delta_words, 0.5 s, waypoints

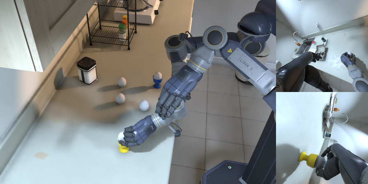R -53 871 710, -81 50 31, -37 -2 -93, 24, tips 15 20 124, 15 72 125, 6 45 63, -10 43 56, -22 42 51. L 114 622 640, 0 100 0, 84 0 55, 96, tips 15 12 123, 21 -106 124, 4 -106 125, -13 -107 122, -28 -104 102. Camera 952, 0 67 75, 100 0 0

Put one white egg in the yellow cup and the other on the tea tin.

R down 5 tipaway 0 close 16t500507499i501493499m500499501r500499500l500500500 L right 0 tipaway 0
